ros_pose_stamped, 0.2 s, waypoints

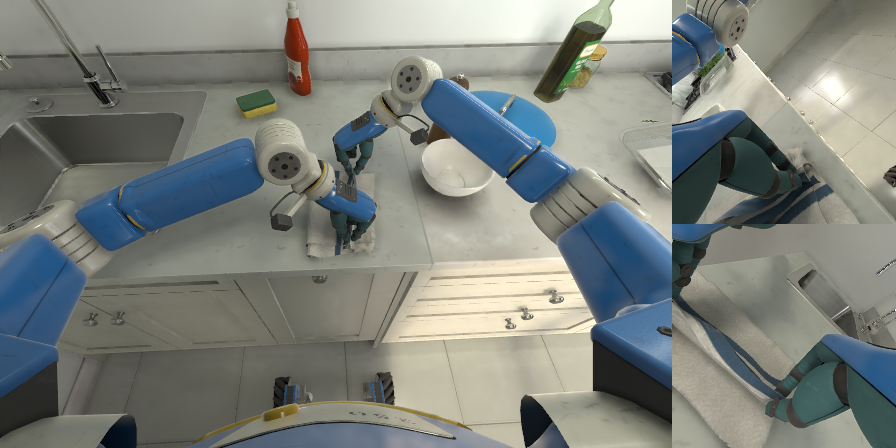R 594 -56 945, 0 0 -100, 2 100 0, 0, tips 15 36 125, 17 50 125, 6 45 63. L 425 -44 942, -1 0 -100, 2 100 0, 0, tips 15 -39 125, 16 -53 126, 7 -45 63. Base. Camera 126 -4 1420, 56 -2 -83, -4 -100 0
right_pose: {position: {x: 0.5942, y: -0.0562, z: 0.9447}, orientation: {x: -0.008, y: -1.000, z: -0.001, w: 0.001}}
right_gripper: {position: 0.0000}
right_thumb: {thumb_x: 0.0148, thumb_y: 0.0362, thumb_z: 0.1249}
right_index: {index_x: 0.0169, index_y: 0.0497, index_z: 0.1251}
right_middle: {middle_x: 0.0064, middle_y: 0.0447, middle_z: 0.0627}
left_pose: {position: {x: 0.4248, y: -0.0445, z: 0.9419}, orientation: {x: -0.009, y: -1.000, z: -0.002, w: 0.003}}
left_gripper: {position: 0.0000}
left_thumb: {thumb_x: 0.0151, thumb_y: -0.0392, thumb_z: 0.1253}
left_index: {index_x: 0.0163, index_y: -0.0527, index_z: 0.1260}
left_middle: {middle_x: 0.0067, middle_y: -0.0453, middle_z: 0.0625}
base: {forward: 0.0000, left: 0.0000, turn_left: 0.000}

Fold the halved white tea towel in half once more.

right_pose: {position: {x: 0.5943, y: -0.0570, z: 0.9417}, orientation: {x: -0.008, y: -1.000, z: -0.001, w: 0.000}}
right_thumb: {thumb_x: 0.0171, thumb_y: 0.0560, thumb_z: 0.1180}
right_index: {index_x: 0.0205, index_y: 0.0314, index_z: 0.1171}
right_middle: {middle_x: 0.0064, middle_y: 0.0447, middle_z: 0.0626}
left_pose: {position: {x: 0.4245, y: -0.0447, z: 0.9374}, orientation: {x: -0.008, y: -1.000, z: 0.000, w: 0.002}}
left_thumb: {thumb_x: 0.0170, thumb_y: -0.0592, thumb_z: 0.1177}
left_index: {index_x: 0.0201, index_y: -0.0338, index_z: 0.1185}
left_middle: {middle_x: 0.0067, middle_y: -0.0446, middle_z: 0.0627}
base: {forward: 0.0000, left: -0.0001, turn_left: 0.000}
